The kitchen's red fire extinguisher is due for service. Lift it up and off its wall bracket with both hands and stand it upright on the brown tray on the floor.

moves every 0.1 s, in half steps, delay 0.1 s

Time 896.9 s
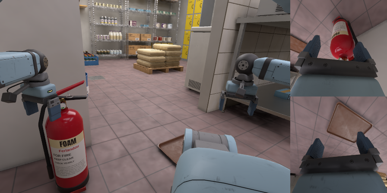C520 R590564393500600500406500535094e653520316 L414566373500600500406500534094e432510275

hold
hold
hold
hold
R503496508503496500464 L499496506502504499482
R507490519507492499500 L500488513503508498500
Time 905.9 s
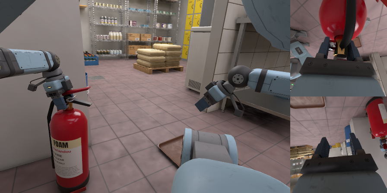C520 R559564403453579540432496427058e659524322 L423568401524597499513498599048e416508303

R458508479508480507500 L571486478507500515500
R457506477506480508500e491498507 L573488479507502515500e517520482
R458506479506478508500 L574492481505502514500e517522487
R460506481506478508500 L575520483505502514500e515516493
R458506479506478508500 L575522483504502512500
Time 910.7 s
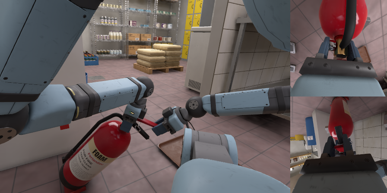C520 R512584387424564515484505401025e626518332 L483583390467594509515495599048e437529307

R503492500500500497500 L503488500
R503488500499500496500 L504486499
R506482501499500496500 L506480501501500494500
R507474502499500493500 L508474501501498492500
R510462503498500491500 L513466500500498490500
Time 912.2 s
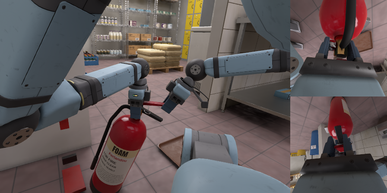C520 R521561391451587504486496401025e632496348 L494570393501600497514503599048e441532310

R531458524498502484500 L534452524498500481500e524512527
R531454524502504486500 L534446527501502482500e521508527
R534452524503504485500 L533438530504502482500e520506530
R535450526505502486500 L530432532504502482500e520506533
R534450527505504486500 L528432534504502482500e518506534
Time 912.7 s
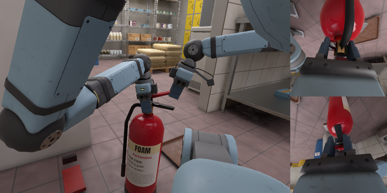C520 R529550397471596500484495401025e630483354 L505566399521597492516505599048e449537315

R538450529505504486500 L531432537504502482500
R543450533505504486500 L538432539504502482500
R557456542505504491500 L549436551503504488500
R570464552504506495500 L559442560503504490500
R578474559505506496500e540478507 L565450568504504492500e557502577
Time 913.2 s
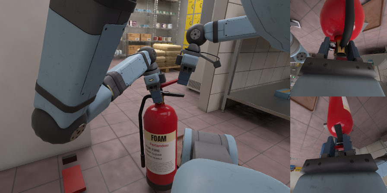C520 R538540406483599501480498402025e633474357 L518558408533594491520502598048e457539326

R581482559505506496500e539480505 L568458569504504492500
R582486560503506498500e535484503 L569462570502506493500
R582486560502508496500 L571464569501506494500
R581484559502508496500 L571462569502506493500
R584484559502506496500 L573462568502504493500
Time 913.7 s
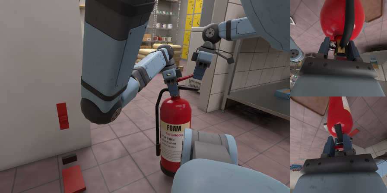C520 R558538422483598503474499403024e642472358 L537557426533594490525502597048e474539346

R585484558503506498500 L573460568504504495500
R586484555503506498500 L573460565502504496500
R584482554 L572460561502502496500
R582482550500504497500e510486503 L570460557501502494500e574468554
R575482541 L564458550e568470546
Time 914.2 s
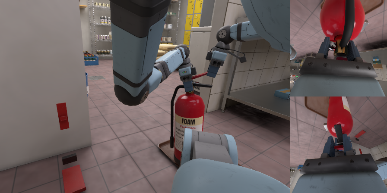C520 R579539437483599504470499405024e647472357 L559557442533594489530501595048e492532363

R567480534 L555458541e553470540
R555480526502502496500 L543458533504500495500e538472533
R546480520 L534458527e532476528
R535480513 L523456520e523480523
R526480508 L514456515e513484517
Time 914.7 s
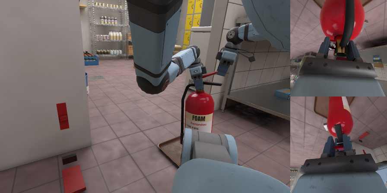C520 R594539446484599505469500405024e647471357 L574558451534593488531501595048e506526372

R517480502 L503458508e504490512
L499458506502500496500e499494508
L496458505e498494507
Le498494507
hold
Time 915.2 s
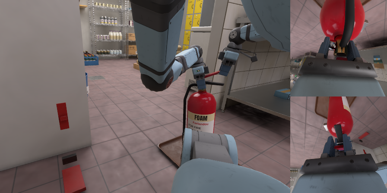C520 R597539447484599504468499405024e647471357 L576558452533594487531502595048e509525373

hold
R509486498 L496462505
R509490498 L496468505
R507500499 L496478505
R508508501 L496486505
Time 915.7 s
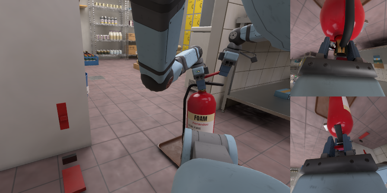C520 R597540447484599504468499405024e647471357 L576559452533594488531501595048e509525373

R510518500 L496494505
R512522499 L498500504
R519522495503502500500 L506496501503500498500
R531516491504502502500 L516488498503500500500
R542506485504502505500 L525476493504500502500
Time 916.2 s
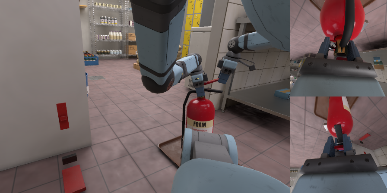C520 R598550447483598505469499405024e645477356 L577568452532594489531501595048e510526371

R545504483502502503500 L530476490505500504500
R542502485501502502500 L528476491504500502500
R534500489503502500500 L522474493503500500500
R527496492e526496498 L515474496
R519496495500502497500e516492498 L510474500500500497500
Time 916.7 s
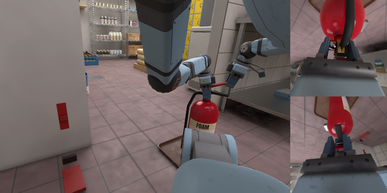C520 R606553443475597508468500405025e659481352 L584569449525596492531500595048e514526371

R513498497
L500474503
R509496498502500499500
hold
hold
R499496498500500500500 L497476500502500499500
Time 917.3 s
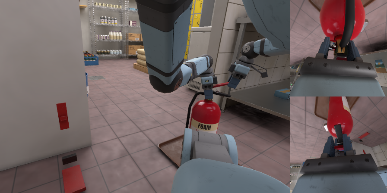C520 R608553443476597508468500405024e660480352 L586569449526596491531500595048e515526371

hold
R502496499
hold
R499496498500500500500 L497478500502500499500
hold
hold
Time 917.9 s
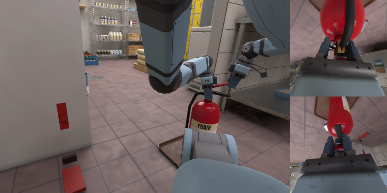C520 R607552443476597508469500405024e660480352 L585569448526596492531500595048e515526371

hold
R502496499500500500534 L498478501502500499528
L503496500500500500500
hold
L498502497
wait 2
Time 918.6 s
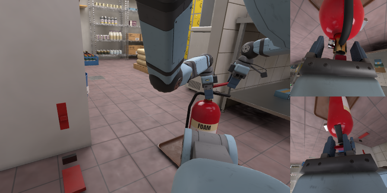C520 R607553443476597508469500405024e659480352 L585568449526596492530500595076e515526371

hold
hold
hold
hold
hold
R503490500502502499500 L498492501
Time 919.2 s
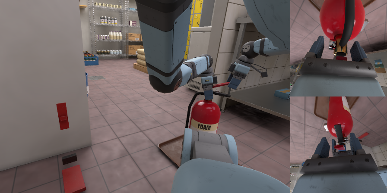C520 R607552443476597508469500405058e660480352 L585569448526596492530500595076e515526371

R510478500 L496478505500502500500
R516458498 L492460506
R516436495 L485444507
R518424494 L482434506
R517422492e540456499 L484432505
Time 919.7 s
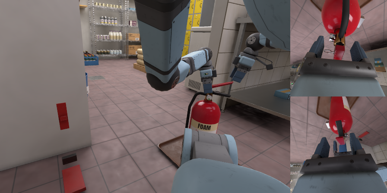C520 R611541442476597509468501405058e666476351 L583559450526596492531500595076e513525372

R514436495 L485444504
R510456497 L488462504
R506476498 L494480502
hold
hold
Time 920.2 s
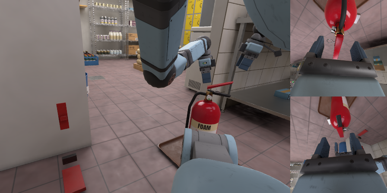C520 R614528441476597509468501405058e674468351 L580548451526596492531500595076e511523375

hold
hold
hold
hold
hold
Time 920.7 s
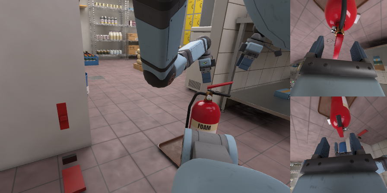C520 R614528441476597509468501405058e674468351 L580548451526596491531500595076e511523375

hold
hold
hold
hold
hold
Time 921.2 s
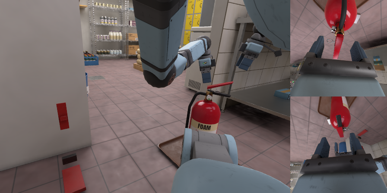C520 R614528441476597509468501405058e674468351 L580548451526596491531500595076e511523375

done
